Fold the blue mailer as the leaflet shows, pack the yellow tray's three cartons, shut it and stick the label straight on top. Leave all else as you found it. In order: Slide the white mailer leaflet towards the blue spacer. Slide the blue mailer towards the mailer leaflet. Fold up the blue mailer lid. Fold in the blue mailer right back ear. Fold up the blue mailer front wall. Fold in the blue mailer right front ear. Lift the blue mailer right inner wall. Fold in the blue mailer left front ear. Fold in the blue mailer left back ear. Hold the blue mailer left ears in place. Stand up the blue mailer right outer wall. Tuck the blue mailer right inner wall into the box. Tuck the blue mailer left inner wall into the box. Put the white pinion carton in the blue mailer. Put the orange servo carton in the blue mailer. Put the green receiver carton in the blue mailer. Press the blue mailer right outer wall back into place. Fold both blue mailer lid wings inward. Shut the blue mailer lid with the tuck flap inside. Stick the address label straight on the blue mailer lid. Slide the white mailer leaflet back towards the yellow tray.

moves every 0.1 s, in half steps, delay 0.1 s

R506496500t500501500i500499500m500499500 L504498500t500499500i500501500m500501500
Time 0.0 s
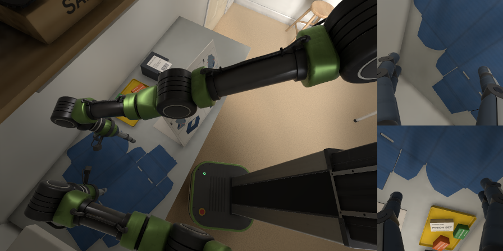C567 R439680307500600500400500510126t500425646i512574647m488574647e503594310 L419676257455588516588546494126t500575645i512426647m488426647e512613222

R504506498506494506500t500509500i500491500m500491500 L516494498500508506500t500491500i500509500m500509500
R504520496514486516500t500512500i500488500m500488500 L538488494500520514500t500488500i500512500m500512500
R508532494522480524500t500511500i500489500m500489500 L558484490498530522500t500489500i500511500m500511500
R514536492528476530500t500503500i500501500m500501500 L570478488498536528500t500489500i500511500m500511500
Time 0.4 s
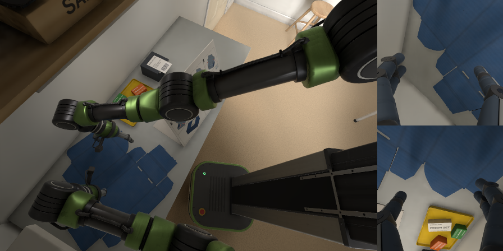C567 R438682307496600504400496506112t500435646i512564647m488564647e504596310 L422675257453586519586550490113t500566646i512436647m488436647e514616221

R522532492530474532500t500508501i500495501m500495501 L576476488498538528500t500489500i500511500m500511500
R532528490532472534500t500503500i500497500m500497500 L576476488498540530500t500489500i500511500m500511500
R546520488524474536500t500503499i500497499m500497499 L576476488498540530500t500499500i500500499m500500499
R564512486514476538500t500500499i500498499m500498499 L574478488498540530500t500492500i500506500m500506500
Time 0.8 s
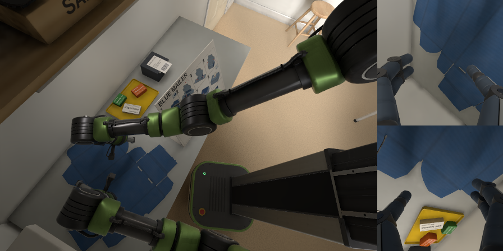C567 R441687306478596517403480490101t500441646i512559648m488559648e518612305 L433671255445579528574562473088t500553646i512448647m488448647e530627216

R588500482502476542500t500507500i500496500m500496500 L576478488498540530500t500497500i500504500m500504500
R610488482494476544500t500519501i500486501m500486501 L576476490498540528500
R628478478490476546500t500499500i500499500m500499500 L576476490498540530500t500495500i500505500m500505500
R638470478488478546500i500503499m500503499 L576476488498540530500t500485499i500512500m500512500
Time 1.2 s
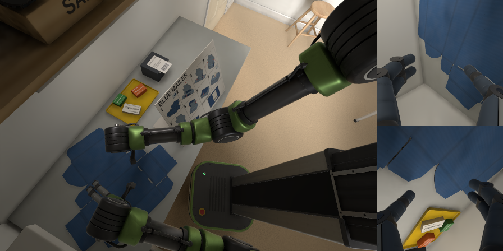C567 R456687303453587513413457476082t500452647i512551648m488551648e552632306 L445667253441569542553573456080t500549646i512452647m488452647e549635210

R642468476488478546500 L574476488498540530500t500495500i500504500m500504500
R644466474488476544500 L572478486498540530500t500504500i500497500m500497500
R642466476486476544500 L572478488498540530500
R638466478486476544500 L572478488498540530500
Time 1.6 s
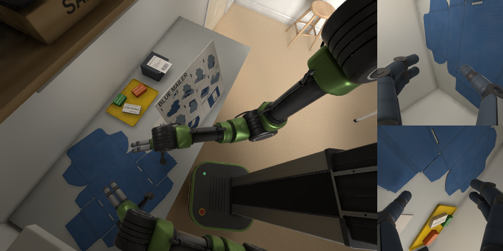C567 R474683299435576503427439471099t500441646i512557646m488557646e577637311 L455664252440561552534578448073t500545646i512455647m488455647e560637206

R630466484486476546500 L572476488498540530500
R622464490486476546500 L572476488498540528500
R610460498490472532500 L572478488498540528500
R598456508494468510500 L572478488500540528500
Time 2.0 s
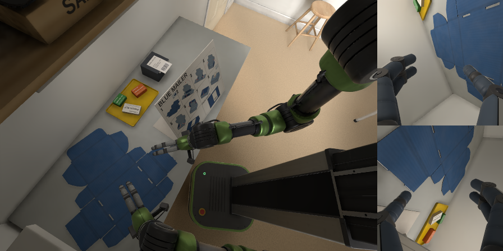C567 R494677297420558489447421467099t500441646i512558646m488558646e609634319 L466660250444552564509581442079t500549646i512452647m488452647e574638201

R582454516500462490500 L572478488500538530500
R568454524504460480500 L570478488500538530500
R558454530506456474500 L570478488498538530500
R552452536506456472500 L570478488498540530500
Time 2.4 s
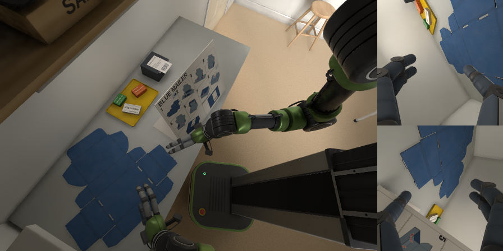C567 R507670299425561473452423458100t500441646i512558646m488558646e625627318 L477657249451545575484580442080t500549646i512452647m488452647e588636198

R546452540506456472500 L570478488498540530500
R544452542506456472500 L570476490498540530500
R536460536504464476500 L570476490498540530500
L570476490498540530500
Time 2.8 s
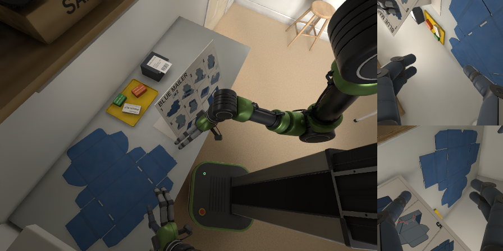C567 R515663305445572459453432443100t500441646i512558646m488558646e621629306 L490653247463538585457574448080t500549646i512452647m488452647e602633198

L556482492500532524500
L536488494500522516500
L518494498
hold
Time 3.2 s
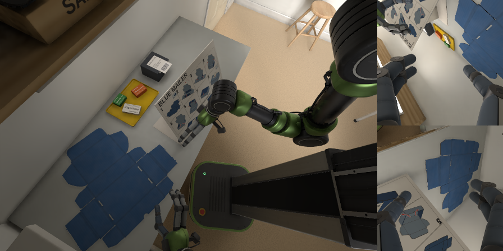C567 R516661306449574456454434441100t500441646i512558646m488558646e618630305 L497650246472535589443569455080t500549646i512452647m488452647e608630200

R500500500
hold
hold
B499500496
B497499486
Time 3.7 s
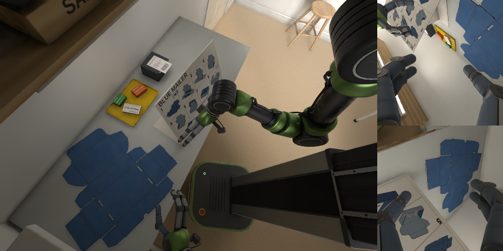C567 R517661307449574457453434441100t500441646i512558646m488558646e618630305 L497650247473535590442569456080t500549646i512452647m488452647e608630200

B493498472
B490497458
B487497446
B485496436
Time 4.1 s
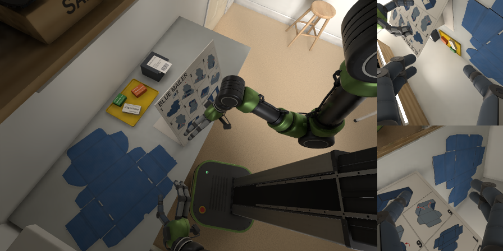C567 R526661316445575462447434447100t500441646i512558646m488558646e627630303 L500651258483535592438569462080t500549646i512452647m488452647e606630200

B483496428
B482496423
B481496421
B481496422
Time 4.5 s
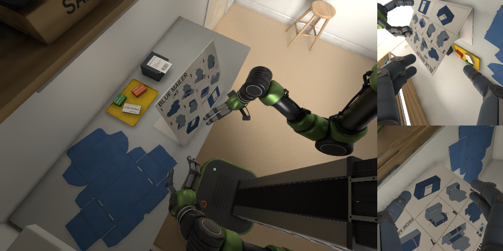C567 R549661330438574475437434459100t500441646i512558646m488558646e644630296 L511651279503535594431569477080t500549646i512452647m488452647e601630200

B482496426
B484496432
B487496441
B489497452
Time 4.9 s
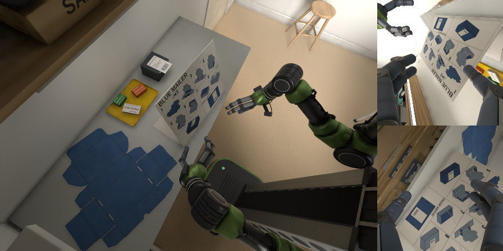C567 R572661339434574488430434472100t500441646i512558646m488558646e659630287 L525650296521535591428568491080t500549646i512452647m488452647e597630201

B492498465
B495499480
hold
hold
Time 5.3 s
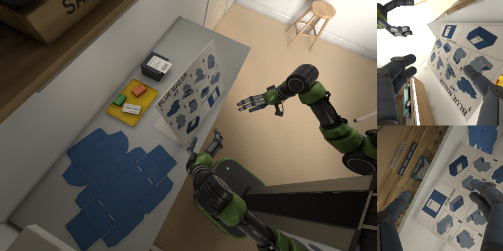C567 R580661341433574492429434477100t500441646i512558646m488558646e663630283 L530650302527535590427568496080t500549646i512452647m488452647e596630201

hold
hold
hold
hold
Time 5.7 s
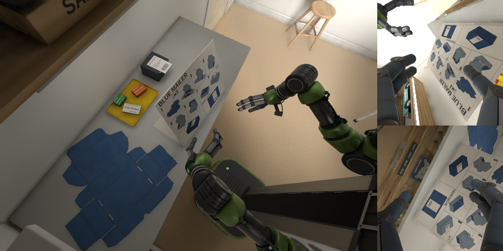C567 R579661341434574492429434477100t500441646i512558646m488558646e663630283 L530651302527535590427569496080t500549646i512452647m488452647e596630201

R502502499 L502502499
R500512500e500512500 L500512500e500512500
R500526500e500528500 L500526500e500528500
R500546500e500544500 L500546500e500544500
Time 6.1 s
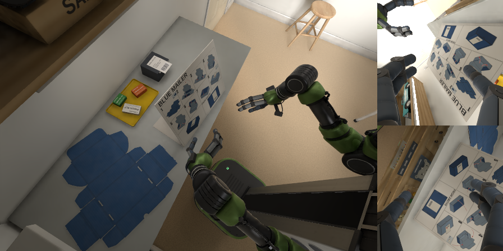C567 R579662341434574492429434477100t500441646i512558646m488558646e663630283 L530651302527535590427569496080t500549646i512452647m488452647e596630201

R500562500e502552499 L500560500e502554499
R502566499e503556498 L500566500e502556499
R502566499e503556498 L502566499e502558499
R502560499e502558499 L502562499e502558499
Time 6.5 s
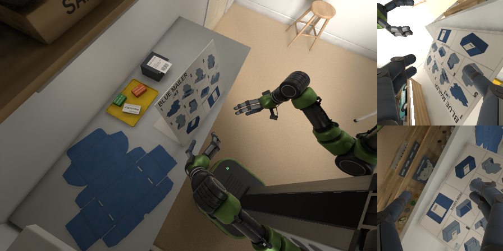C567 R579671341434574492428434477100t500441646i512558646m488558646e663638282 L530660302527535590427569496080t500549646i512452647m488452647e596638201

R500560500e500558500 L502560499e500558500
R500556500e500558500 L500556500e500558500
R500556500e500558500 L500556500e500558500
R500556500e500558500 L500556500e500558500
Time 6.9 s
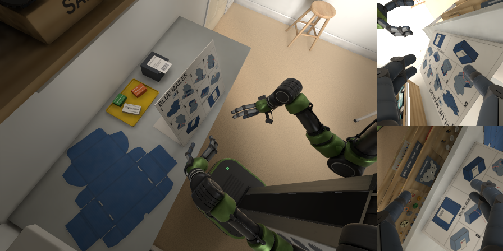C567 R579682341434574492429434477100t500441646i512558646m488558646e663649282 L530671302527535590427569496080t500549646i512452647m488452647e596649201

R500552500e498558501 L500552500e500558500
R500542500e498558504 L500542500e498558501
Re498542504 L500526500e498542501
hold
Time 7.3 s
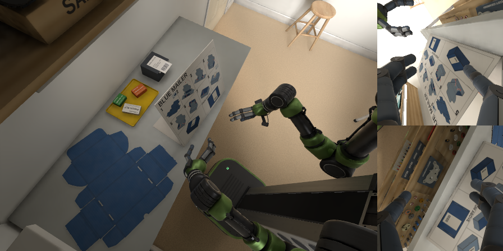C567 R579689341434574492429434477100t500441646i512558646m488558646e663657283 L530678302527535590427569496080t500549646i512452647m488452647e596657201

hold
hold
hold
R500490517507486500500 L477504501498508511500
R499480537512472499500 L452506504496516522500
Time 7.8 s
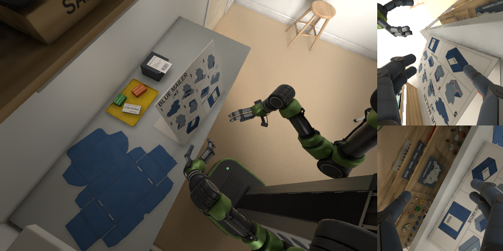C567 R579689341434574492429434477100t500441646i512558646m488558646e663658283 L530678302527535590427568496080t500549646i512452647m488452647e596658201

R497470555519460499500 L430508507495524532500
R495466564521456498500 L420510511495528535500
R496464565522454497500 L416510511494528538500
R499464566523454499500 L411510512494528538500
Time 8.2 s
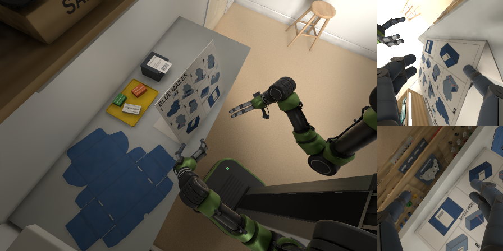C567 R579685348436576486435437458100t500441646i512558646m488558646e656661286 L520680303532542585417556504080t500549646i512452647m488452647e590662208

R499462566523452499500 L407508512496528537500
R499462563522452500500 L400508512497530536500
R498462564523452499500 L395508516499530537500
R498464562521456498500 L390508516500530536500
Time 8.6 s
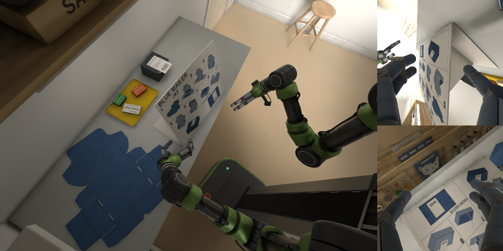C567 R578679358441578479449444435100t500441646i512558646m488558646e647664294 L506682305536550579410540516080t500549646i512452647m488452647e578665217

R500474546516468499500 L396510522500530536500
L410512527499532534500
L435516539495534532500
L462520550493536529500
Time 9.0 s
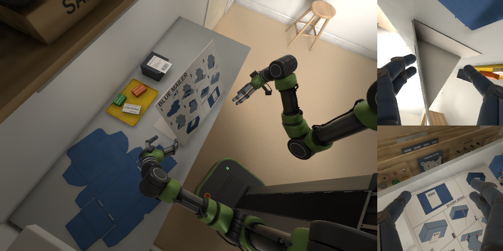C567 R578675365445580475460449423100t500441646i512558646m488558646e641665302 L490684308539557572408523532080t500549646i512452647m488452647e562666225

L488528561489536527500
R502498499 L506530566490534524500
L512524550491526518500
L510514529
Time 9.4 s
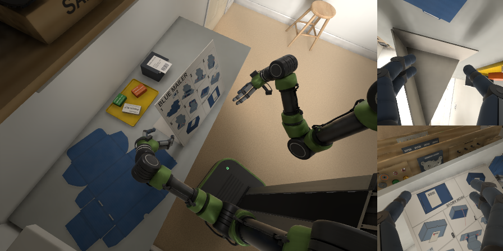C567 R578675366445580476460450423100t500441646i512558646m488558646e641665302 L488689318544567560414512550080t500549646i512452647m488452647e551664232

L505504511499506506500
hold
hold
hold
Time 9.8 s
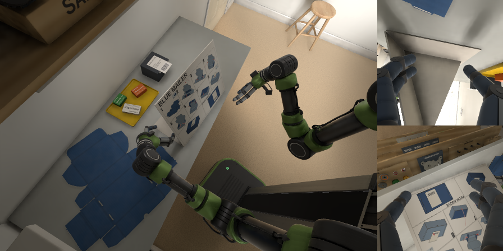C567 R578675365445580476460450423100t500441646i512558646m488558646e641665302 L488689320544568558415510552080t500549646i512452647m488452647e551664233

hold
hold
L503498498
hold
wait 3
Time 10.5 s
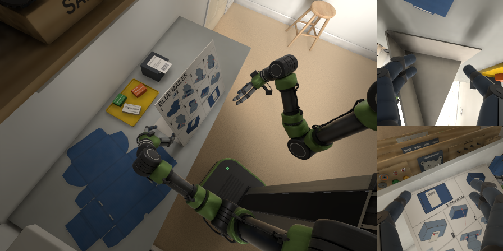C567 R578675365445580476460450423100t500441646i512558646m488558646e641665302 L488689320544568558415510552080t500549646i512452647m488452647e551664233

L512522521
L524544542
L528558549
L522556540
L516548523
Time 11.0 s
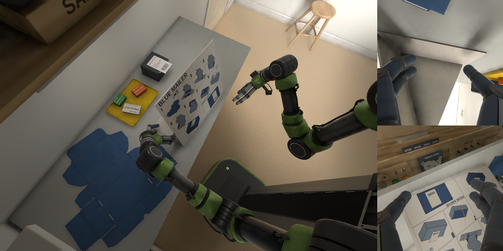C567 R578675365445580476460450423100t500441646i512558646m488558646e641665302 L491694324544568558415510552080t500549646i512452647m488452647e552664234

L509538513
L511526512
L515522519t500501500
L521522527t500502500
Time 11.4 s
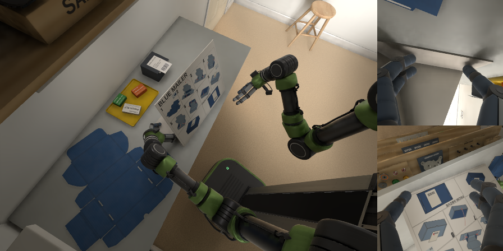C567 R578675365445580476460450423100t500441646i512558646m488558646e641665302 L492699328543568560415508552079t500548645i512452646m488452647e552664234

L524520532
L526520535t500502500
L526520535i500503501
L522520526
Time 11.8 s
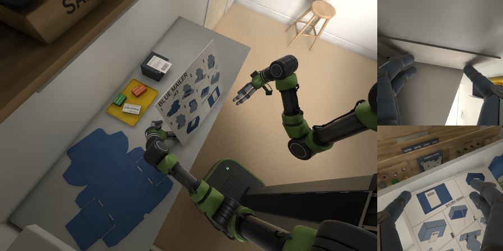C567 R578675365445580476460450423100t500441646i512558646m488558646e641665302 L494699331542568560415508552081t500549645i512450646m488452647e552664235

Lt500501501i500504501
Li500505501
Lt500500501
Li500505501
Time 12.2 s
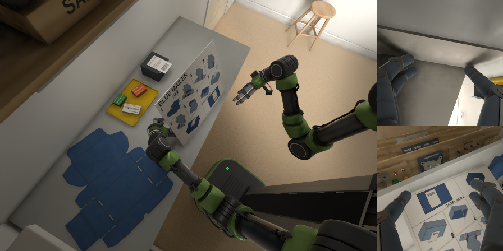C567 R579675365445580476460450423100t500441646i512558646m488558646e641665302 L496699335542568560415508552082t500550645i512450646m488452647e552664236

Lt500499501i500505501
Li500506501
Lt500498501
R498500501
Li500505501
R496500501 Lt500498501
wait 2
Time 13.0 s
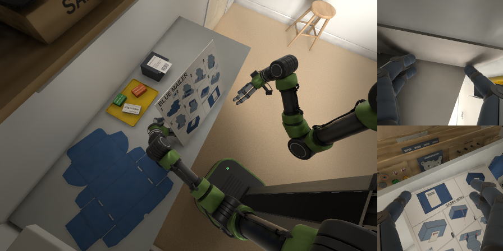C567 R578675365445580476460450423100t500441646i512558646m488558646e641665303 L496699335543568560415508552081t500550646i512452647m488452647e552664236

Lt500497500i500505501
R500500500 Lt500499500i500504501m500501500
Lt500496500i500505500m500503500
L510514500496508498500t500492500i500507500m500506500
L515502504496518498500
